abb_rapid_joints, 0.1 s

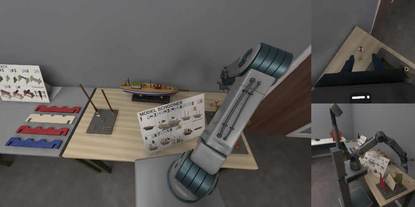R joints 46 43 12 92 139 -28 56, 549 -429 184, 20 -38 -90, -88 -48 1, 54. Torso joints 595. Base. Head -7 51. Camera 0 140 801, 62 -8 -78, -13 -99 0
MoveAbsJ [46.4,42.8,12.4,91.6,139.1,-28.3,55.9], vmax, fine, tool0;
g_MoveTo 54.0;
Set_torso [594.7];
Set_base [0.0,0.0,0.0];
Set_head [-7.4,50.9];

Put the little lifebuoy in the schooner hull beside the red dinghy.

MoveAbsJ [47.7,44.0,13.1,90.0,139.3,-28.7,54.4], vmax, fine, tool0;
Set_head [-7.4,50.8];
